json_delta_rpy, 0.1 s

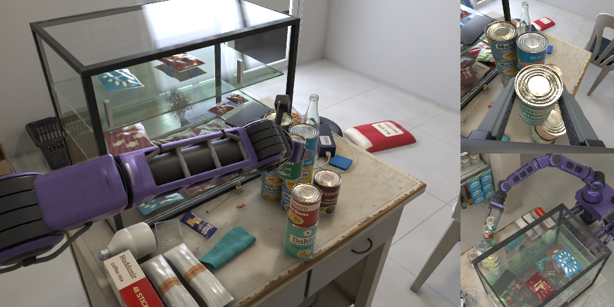R 790 -122 1062, 73 38 -56, 47 -88 0, 52. Camera 260 -613 1550, 49 66 -57, 80 -59 0

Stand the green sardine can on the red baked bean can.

{"arm": {"position": {"x": 5.4, "y": -12.3, "z": -4.9}, "grip": 0.53}}
